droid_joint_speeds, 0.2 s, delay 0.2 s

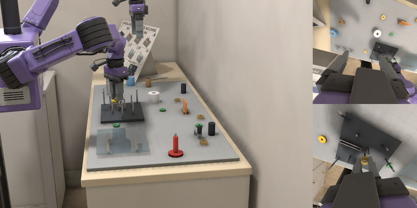R joints 117 26 68 112 -45 -87 75, 410 -38 86, 0 0 -100, 48 -88 0, 22. L joints 152 12 33 76 8 -103 60, 530 143 300, 0 0 -100, 0 -100 0, 94. Torso joints 673. Base. Camera 230 -1585 574, 20 93 -32, 98 -22 -2

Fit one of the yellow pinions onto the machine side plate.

[-0.12, -0.03, -0.08, 0.01, -0.19, 0.13, -0.01, 0.85, -0.01, 0.00, 0.00, -0.01, 0.00, 0.00, 0.00, 0.00, 0.000, 0.000, 0.000, 0.00]
